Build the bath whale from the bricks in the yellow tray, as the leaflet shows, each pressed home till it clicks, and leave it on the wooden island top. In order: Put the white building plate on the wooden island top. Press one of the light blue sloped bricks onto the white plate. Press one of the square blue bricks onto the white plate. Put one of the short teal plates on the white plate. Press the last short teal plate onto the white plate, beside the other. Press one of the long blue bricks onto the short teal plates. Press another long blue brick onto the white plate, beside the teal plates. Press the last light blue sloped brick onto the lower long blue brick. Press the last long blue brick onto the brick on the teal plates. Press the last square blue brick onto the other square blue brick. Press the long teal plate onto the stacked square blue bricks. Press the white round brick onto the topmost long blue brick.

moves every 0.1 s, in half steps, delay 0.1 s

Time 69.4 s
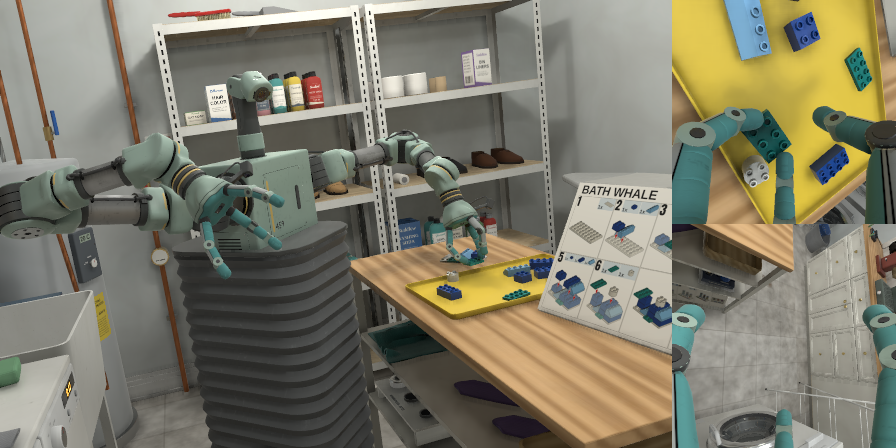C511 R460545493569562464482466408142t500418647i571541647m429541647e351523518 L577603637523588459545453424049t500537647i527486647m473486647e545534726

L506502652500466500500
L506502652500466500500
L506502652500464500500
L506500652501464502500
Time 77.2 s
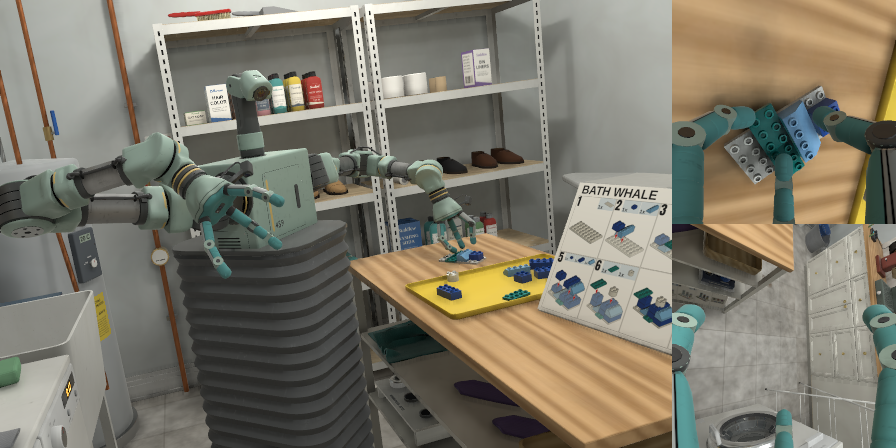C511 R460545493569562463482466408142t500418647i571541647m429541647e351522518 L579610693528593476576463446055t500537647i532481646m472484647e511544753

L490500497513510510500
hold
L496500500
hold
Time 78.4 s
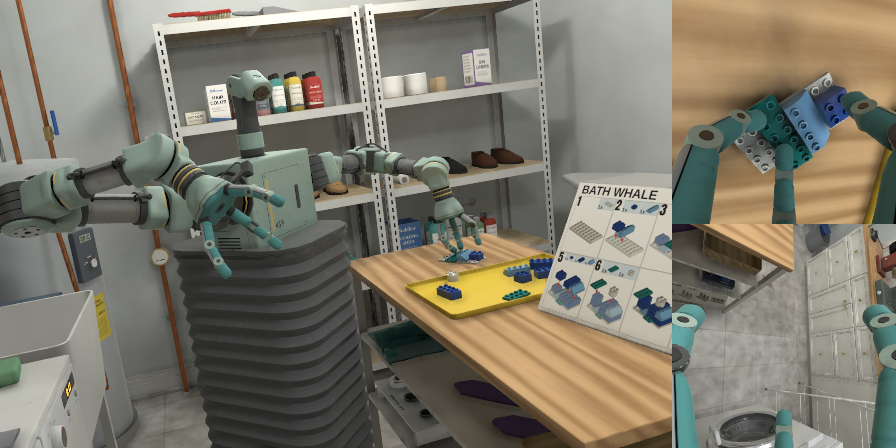C511 R460545493569562463482466408142t500418647i571541647m429541647e351522518 L578611693519597483574474437057t500565647i522487649m483490649e516542751

Li490506497
hold
hold
Lm501500500
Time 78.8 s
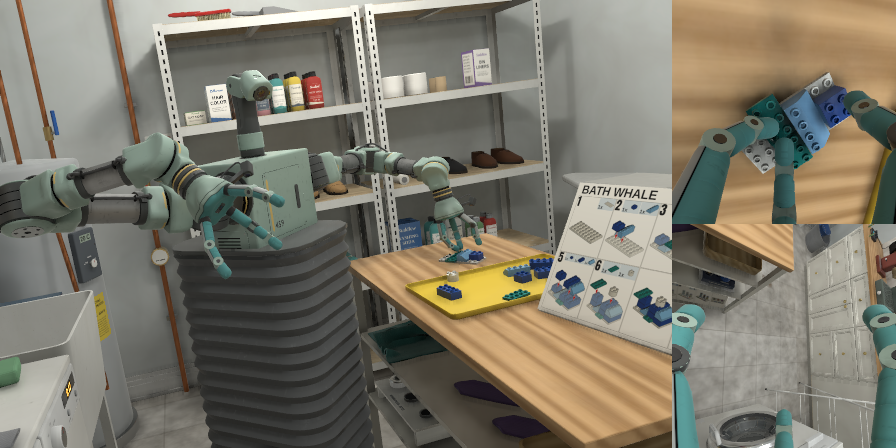C511 R460545493569562463482466408142t500418647i571541647m429541647e351522518 L578611693519597483574474438045t500566647i512493647m489494647e516542751

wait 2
L498506501
L498514501
L498520501
L499520498
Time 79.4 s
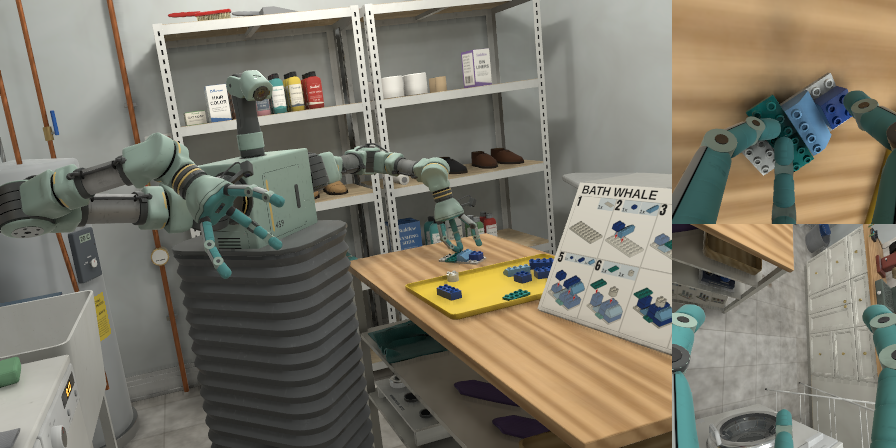C511 R460545493569562463482466408142t500418647i571541647m429541647e351522518 L578612693519597483574474437044t500566647i511494646m490495647e517542750

L499518498
L498518501i499499501m499498501
L499518503i498498502m497496502
L499518503i498496502m497495502
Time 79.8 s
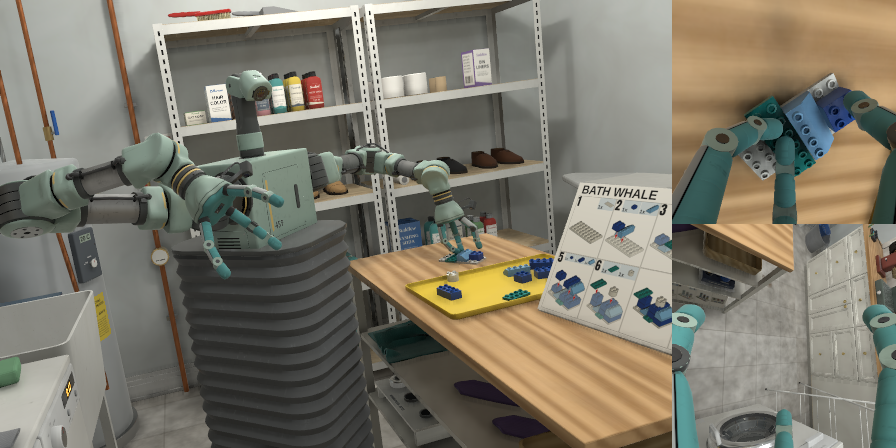C511 R460545493569562464482466408142t500418647i571541647m429541647e351522518 L578613693520597483574474438042t500566647i510496646m490496646e517542750

L500520500i498494503m497492503
L499518498i500491503m498490503
L499508498i502490504m499489504
L497498499
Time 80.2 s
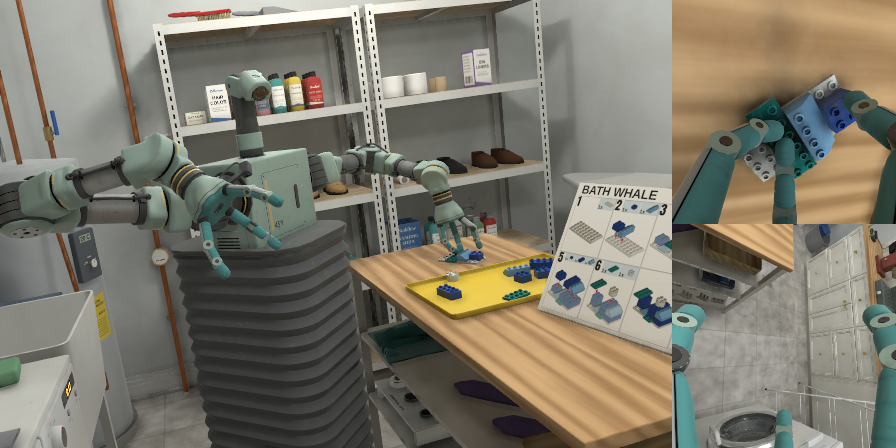C511 R460545493569562464482466408142t500418647i571541647m429541647e351522518 L578613693521596483573473438042t500566647i508495646m489494646e517542750

L496486501
L495478504i504502500m499502500
L495478504i507506499m499507498
Li504507498m500508497
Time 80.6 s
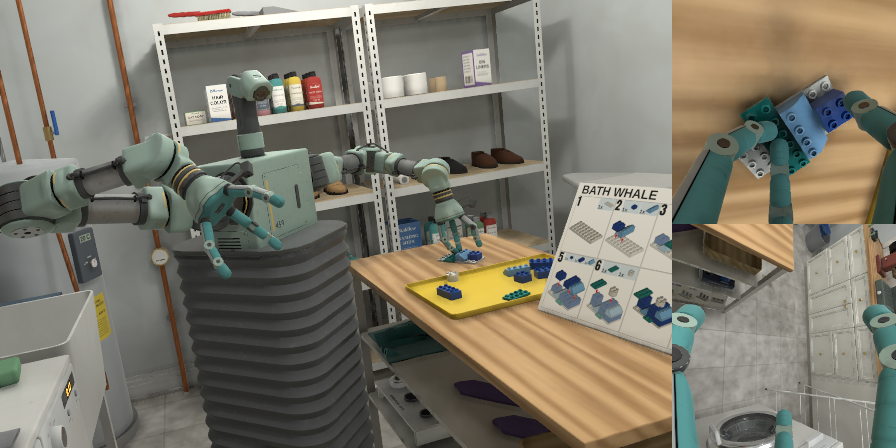C511 R460545493569562463482466408142t500418647i571541647m429541647e351522518 L578611693519597483574474438046t500566647i510491648m489491648e517542750

L498492501i500501499m501502499
hold
Li498498500m500498500
Lm500499500
L497492499t500478500i527484500m472483500
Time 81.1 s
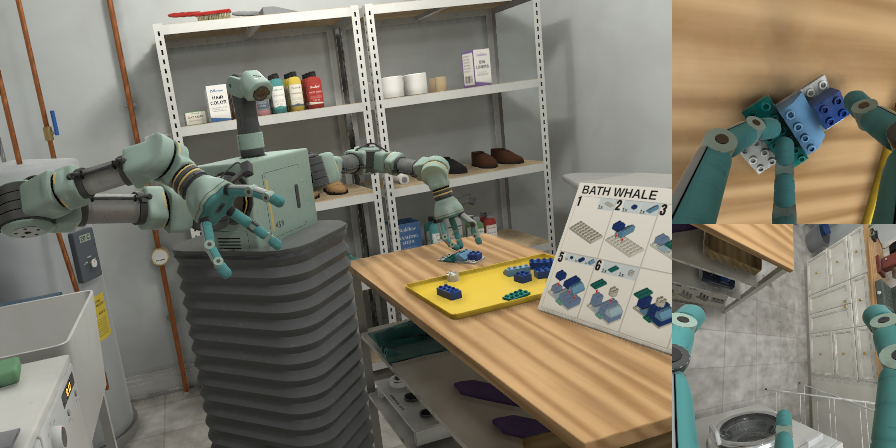C511 R460545493569562463482466408142t500418647i571541647m429541647e351522518 L578610693519597483574474438044t500566647i511494647m490495646e516542751

L497478497t500481500i529483500m471483500
L493466483499494498500m474485499
L488460464499486496500
L481464436499476496500m495497500
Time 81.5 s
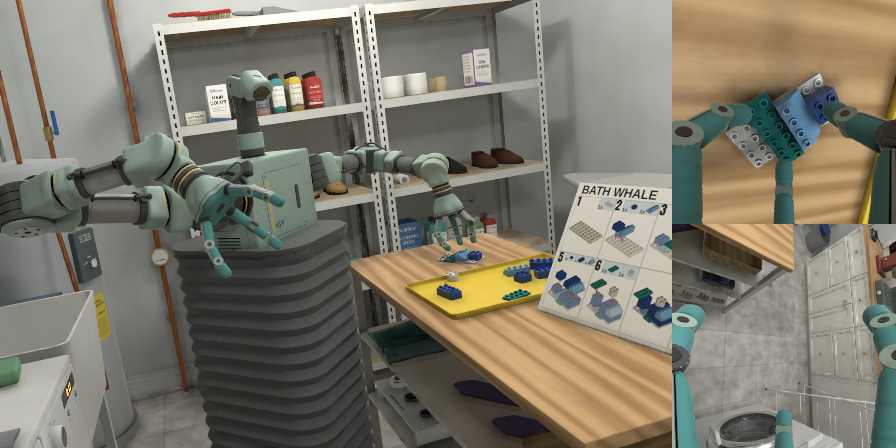C511 R460545493569562463482466408142t500418647i571541647m429541647e351522518 L577607692520597483574474438073t500547647i537479647m463479647e516542751

L477474414498468494500
L473484399498462494500
L471492393497458493500
Re500502500 L470494391495458493500e583474437
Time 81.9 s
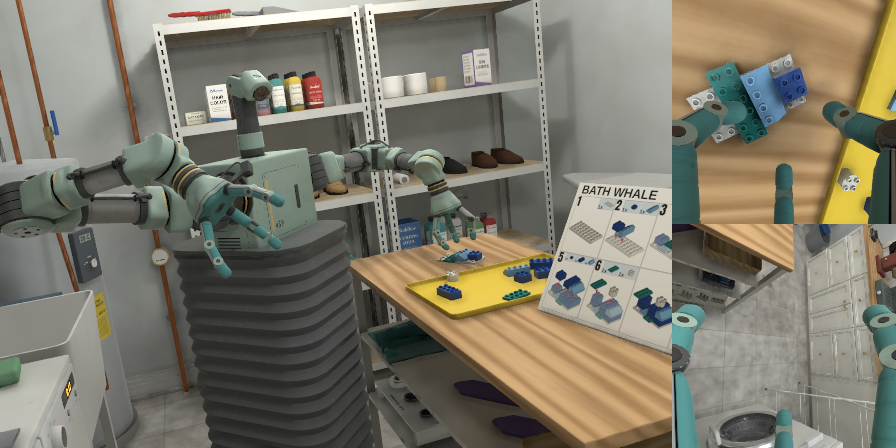C511 R460545493569562463482466408142t500418647i571541647m429541647e351522518 L574603677526596487584471455077t500547647i540477647m460477647e525539745

L470496391495458493500
L472496391495458493500
L474496392498458494500
L474498390498458494500
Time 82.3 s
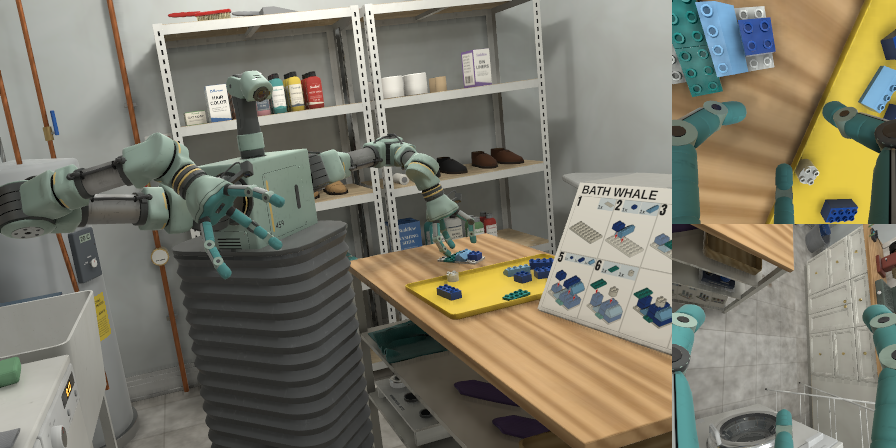C511 R460545493569562463482466408142t500418647i571541647m429541647e351522518 L570602661532594491590467473077t500547647i540477647m460477647e536536736

L474498390498458494500
L474500390499458492500
L474500390499458492500
L472500391499458492500e568490335
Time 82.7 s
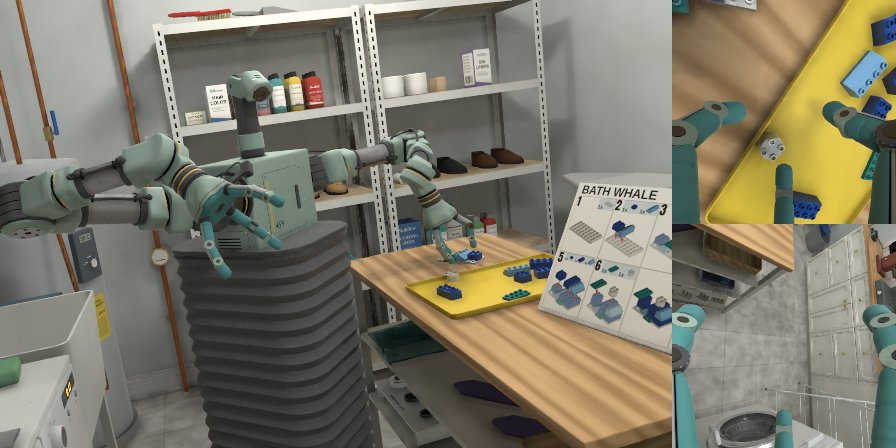C511 R460545493569563463482466408142t500418647i571541647m429541647e351522518 L567602644536593498593464494077t500547647i540477647m460477647e551533716

L470498391500458494500e555490334
L468500392500458494500
L466500393502458493500
L468500398502460493500
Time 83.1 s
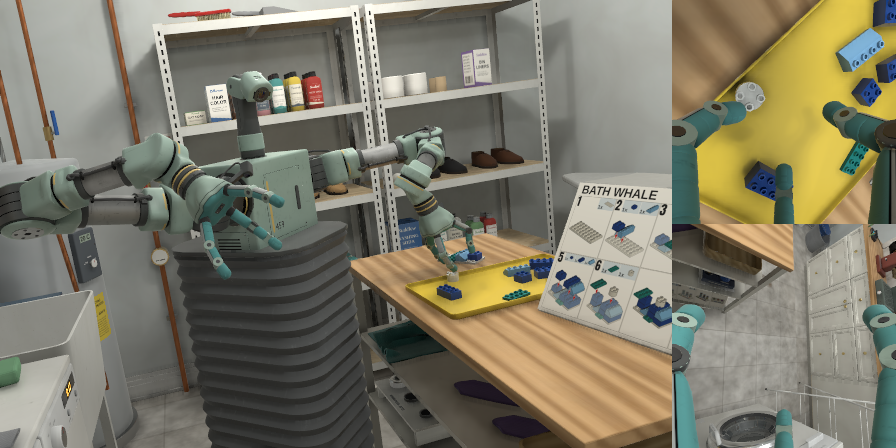C511 R460545492569562463482466408142t500418647i571541647m429541647e351523518 L563602627539592507590460515077t500547647i540477647m460477647e561531690

L470500407502462493500
L474500424500470496500
L479500442499476496500
L486500465499484498500
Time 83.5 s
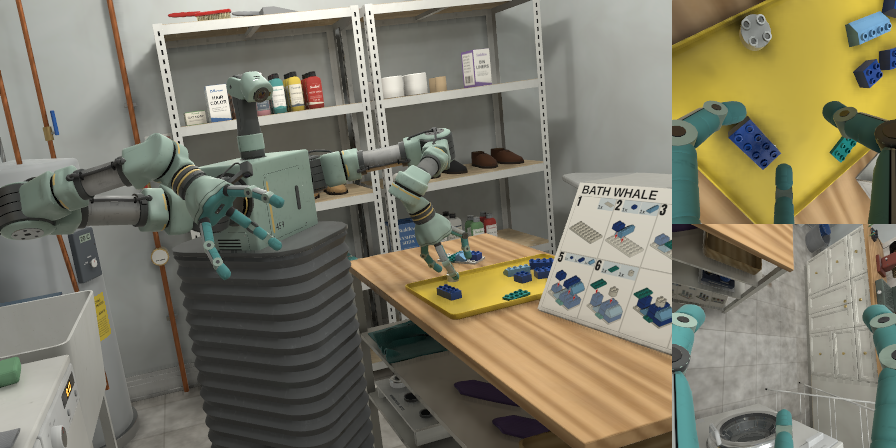C511 R460545492569563464482466408142t500418647i571541647m429541647e351523518 L558602612540590516584457532077t500547647i540477647m460477647e563532666

L491498482
L496498495
hold
hold
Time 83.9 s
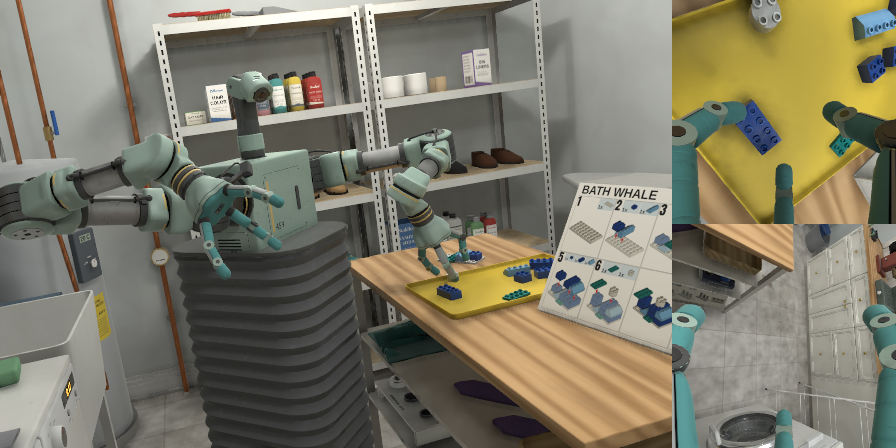C511 R460545492569562464482466408142t500418647i571541647m429541647e351523518 L557602609540590518582456537077t500547647i540477647m460477647e563532659

hold
hold
L501500504
L502500506
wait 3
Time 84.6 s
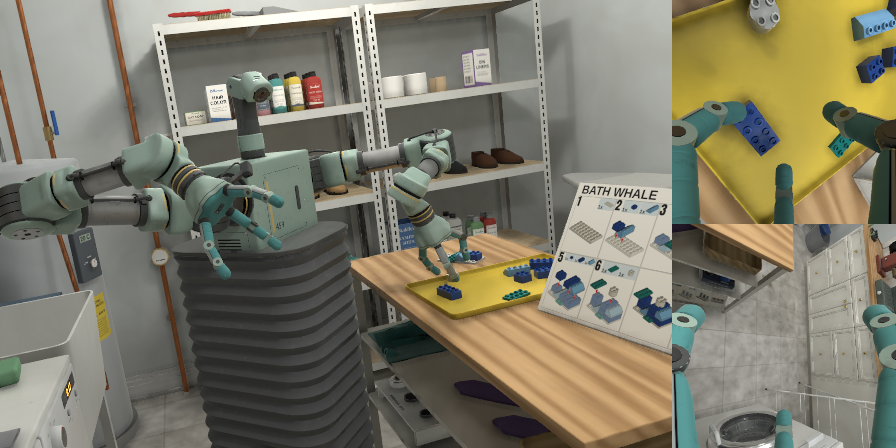C511 R460545492569562464482466408142t500418647i571541647m429541647e351523518 L557602609540590518582456537077t500547647i540477647m460477647e563532660

hold
L499512503
L499524503
L499534503
L499534503
L499530503
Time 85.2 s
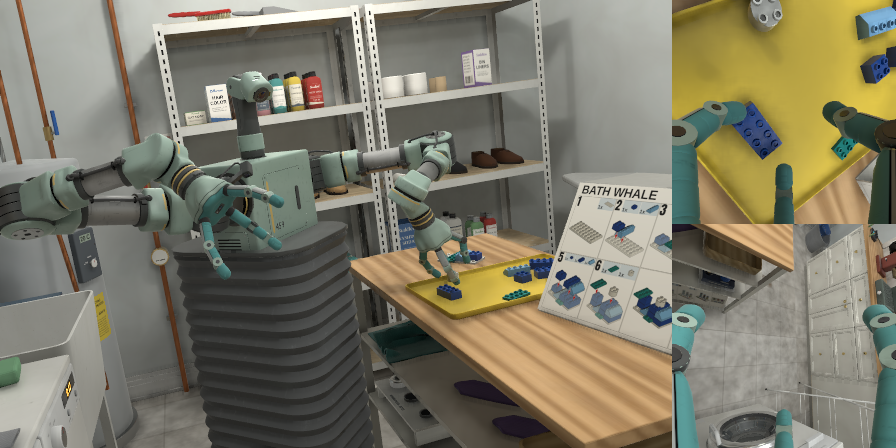C511 R460545492569562464482466408142t500418647i571541647m429541647e351523518 L557606609540590518582456537077t500547647i540477647m460477647e563535659

L499526503
L499518503
hold
hold
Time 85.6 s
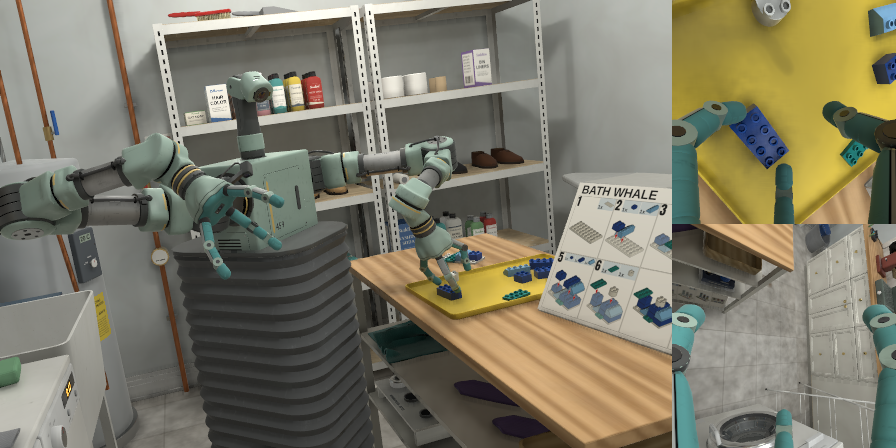C511 R460545492569562464482466408142t500418647i571541647m429541647e351523518 L557609609540590518582456537077t500547647i540477647m460477647e563537659

L499500503
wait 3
Li493504500m508504500
hold
hold
